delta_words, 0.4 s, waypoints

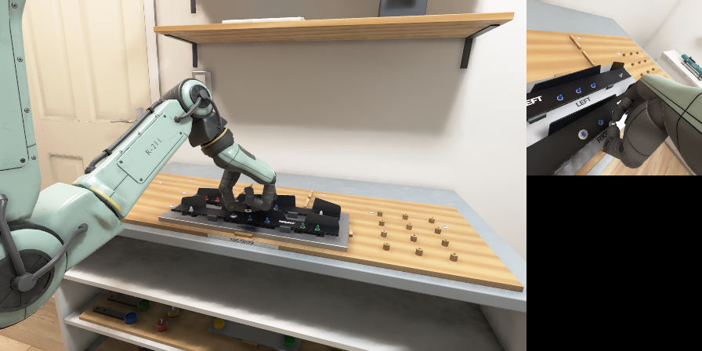R -25 253 599, -4 100 9, 98 3 18, 1, tips 22 40 129, 24 69 131, 8 52 85, -13 50 75. Base. Camera 312, 1 27 96, 100 -3 0

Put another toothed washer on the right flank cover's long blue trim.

R right 4 down 18 away 19 tipnear 1 close 1t500502499i500498499m500500501r500500500 B500500500
